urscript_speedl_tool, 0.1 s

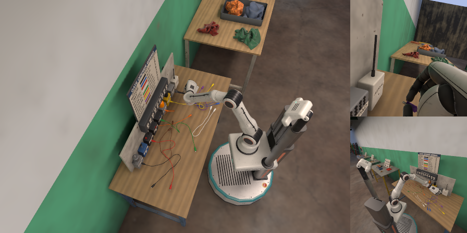R -2 1721 1276, -28 86 43, 44 -28 85, 0, tips 23 50 156, 26 79 157, 9 64 89, -14 61 79, -31 60 72. Base. Camera 1819, -5 87 50, 100 5 0

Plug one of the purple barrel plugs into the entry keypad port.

speedl(in_tool([-0.154, 0.245, -0.051, 0.10, 0.09, 1.13]), a=5)
rq_move(255)
set_thumb([0.000, 0.000, 0.000])
set_index([0.000, 0.000, 0.000])
set_middle([0.000, 0.000, 0.000])
set_ring([0.000, 0.000, 0.000])
set_little([0.000, 0.000, 0.000])
set_base([0.000, 0.000, 0.00])
